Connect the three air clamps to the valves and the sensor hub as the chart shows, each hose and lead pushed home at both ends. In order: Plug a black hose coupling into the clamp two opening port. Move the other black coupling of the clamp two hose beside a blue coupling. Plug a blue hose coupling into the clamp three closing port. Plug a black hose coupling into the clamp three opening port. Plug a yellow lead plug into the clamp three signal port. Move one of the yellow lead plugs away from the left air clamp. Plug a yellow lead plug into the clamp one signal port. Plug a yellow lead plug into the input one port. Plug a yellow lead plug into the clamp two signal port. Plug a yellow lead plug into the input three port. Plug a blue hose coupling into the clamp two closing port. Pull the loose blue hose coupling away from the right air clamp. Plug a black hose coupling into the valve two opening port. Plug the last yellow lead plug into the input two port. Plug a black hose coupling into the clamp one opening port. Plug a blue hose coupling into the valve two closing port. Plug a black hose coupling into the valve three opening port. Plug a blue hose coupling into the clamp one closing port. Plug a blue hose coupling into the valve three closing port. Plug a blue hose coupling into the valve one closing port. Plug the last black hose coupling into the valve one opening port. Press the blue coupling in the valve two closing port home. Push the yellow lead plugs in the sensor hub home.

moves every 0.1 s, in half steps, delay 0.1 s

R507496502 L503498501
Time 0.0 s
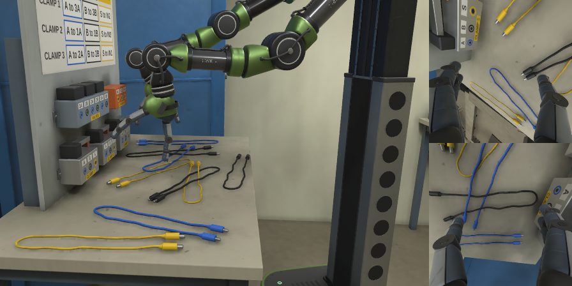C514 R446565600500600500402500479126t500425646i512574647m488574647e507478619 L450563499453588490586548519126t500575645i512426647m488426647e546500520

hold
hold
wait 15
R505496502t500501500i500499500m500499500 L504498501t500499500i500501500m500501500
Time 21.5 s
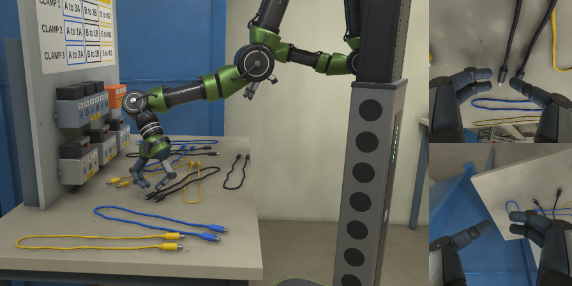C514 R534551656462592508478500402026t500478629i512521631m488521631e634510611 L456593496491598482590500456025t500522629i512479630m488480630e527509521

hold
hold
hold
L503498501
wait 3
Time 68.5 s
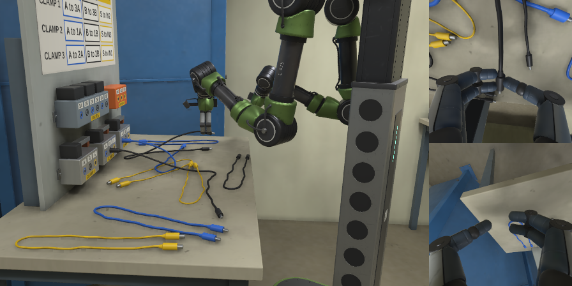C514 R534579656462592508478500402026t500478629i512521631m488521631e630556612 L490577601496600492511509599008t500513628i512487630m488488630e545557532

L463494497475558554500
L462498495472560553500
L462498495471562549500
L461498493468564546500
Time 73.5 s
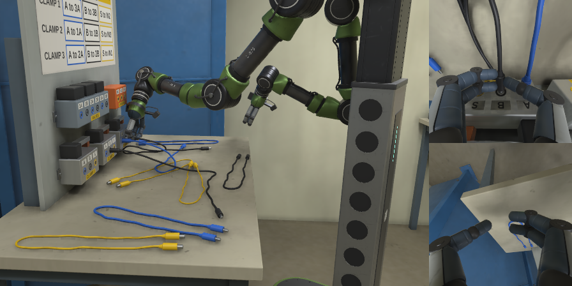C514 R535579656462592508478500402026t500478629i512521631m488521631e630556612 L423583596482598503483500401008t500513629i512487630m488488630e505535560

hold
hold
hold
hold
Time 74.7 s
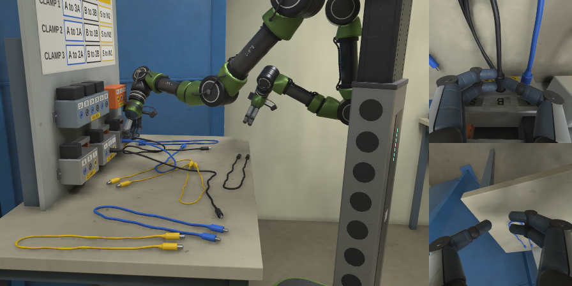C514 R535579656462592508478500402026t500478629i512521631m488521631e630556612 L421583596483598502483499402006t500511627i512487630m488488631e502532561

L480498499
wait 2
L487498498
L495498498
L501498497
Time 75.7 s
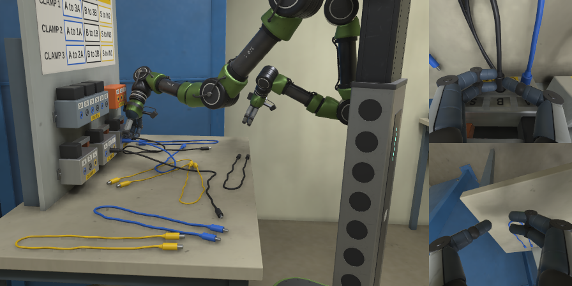C514 R534579656462592508478500402026t500478629i512521631m488521631e630556612 L421583596482598503483500401006t500511627i512487630m488488631e504534560

Lt500487492m500512493
hold
Lt500486491i500514493m500513492
Lt500488492i500512494m500511493
Lt500496497i500505497m500504496
Lt500506501i500497499m500496499
Lt500509502i500494500m500493500
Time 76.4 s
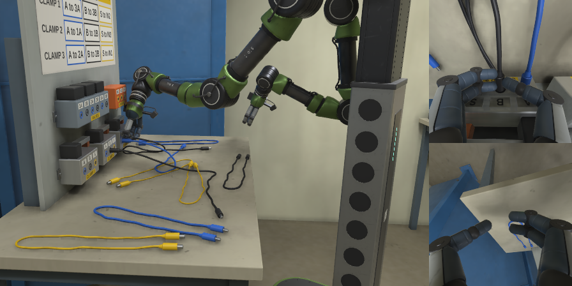C514 R534579656462592508478500402026t500478629i512521631m488521631e630556612 L421583596482598503483500401008t500512627i512487630m488487630e504534560

Lt500509502i500493500m500493500
Li500495501
Lt500502501i500498500m500498500
hold
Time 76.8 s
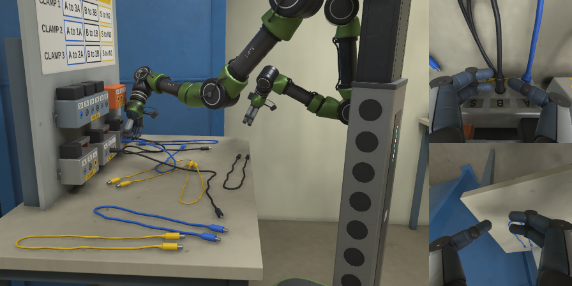C514 R534579656462592508478500402026t500478629i512521631m488521631e630556612 L422583596482598503483500401022t500520629i512481630m488481630e504534560

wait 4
L504496499t500501501
L506492498
L512486498502502499500
L520476497
L535470491504508499500
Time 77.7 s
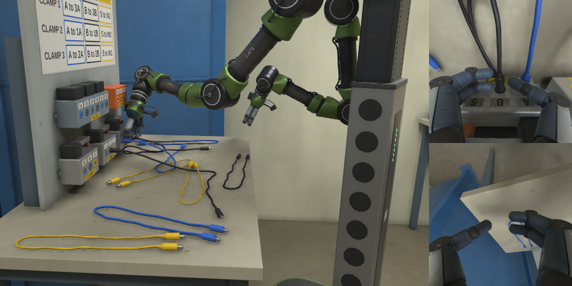C514 R534579656462592508478500402026t500478629i512521631m488521631e630556612 L422582596482598503483500402022t500520630i512481630m488481630e505535560

L551468483503516497500t500500499
L568476471505530492500t500502499i500498500m500498500
L581488460509544488500
L590500450510556486500
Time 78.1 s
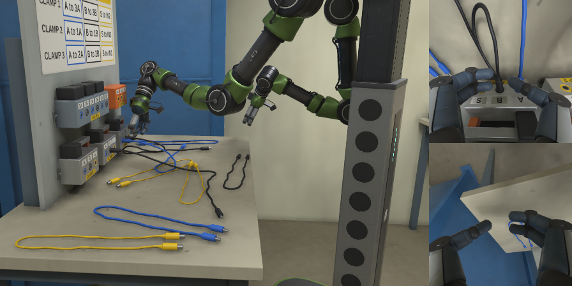C514 R534579656462592508478500402026t500478629i512521631m488521631e630556612 L431578593485599507472503404024t500521629i512480630m488480630e513542554

L596510442512566487500
L599514438511572490500
L602518435510576492500
L605518436508576497500
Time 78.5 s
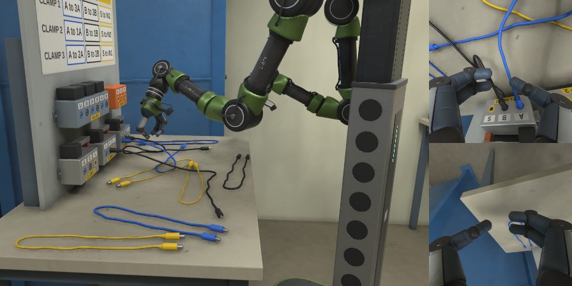C514 R534579656462592508478500402026t500478629i512521631m488521631e630556612 L446579584497598517440512421026t500522629i512479630m488479630e528552541

L606518436507576502500
L610518434505576509500
L611520432505576513500
L608520435502572516500
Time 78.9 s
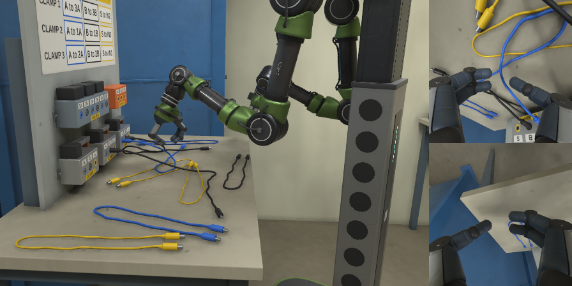C514 R534579656462592508478500402026t500478629i512521631m488521631e630556612 L464582574503598520412513454026t500522629i512479630m488479630e549558527

L598516441501564519500
L581514453500552517500
L562510465501538515500
L540506477500524511500
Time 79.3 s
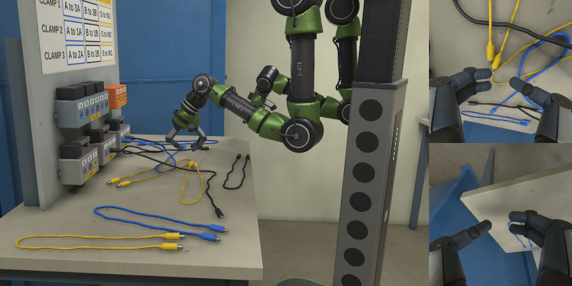C514 R534579656462592508478500402026t500478629i512521631m488521631e630556612 L479585565501598520401504487026t500522629i512479630m488479630e569556515

hold
L509502495
hold
hold
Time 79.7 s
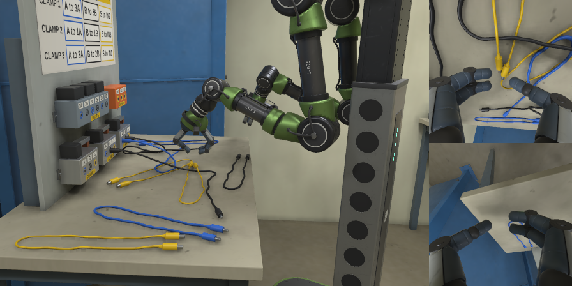C514 R534579656462592508478500402026t500478629i512521631m488521631e630556612 L482586563499598520400500495026t500522629i512479630m488479630e573555513

hold
L504500494
L505502490
L509508488502498499500
L509514490
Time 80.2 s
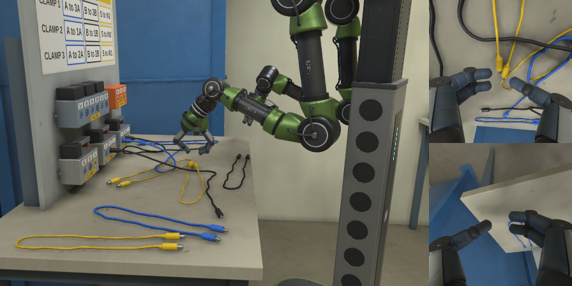C514 R534579656462592508478500402026t500478629i512521631m488521631e630556612 L483586562499598520400500495026t500522629i512479630m488479630e574555512

L507520495
L504522501
L501520504
L502514506
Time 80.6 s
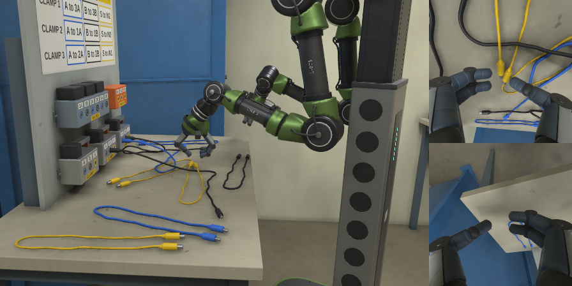C514 R534579656462592508478500402026t500478629i512521631m488521631e630556612 L484589561499598520400500494026t500522629i512479630m488479630e576554512

L501508504
hold
hold
hold
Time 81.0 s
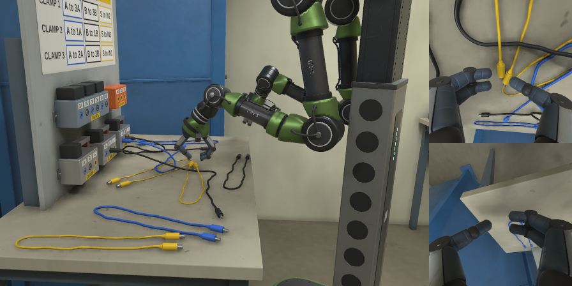C514 R534579656462592508478500402026t500478629i512521631m488521631e630556612 L484591562499598520400500494026t500522629i512479630m488479630e576554511

L506504498497492499500
L508510499496486499500
L513518500491480499500
L515524501492478501500
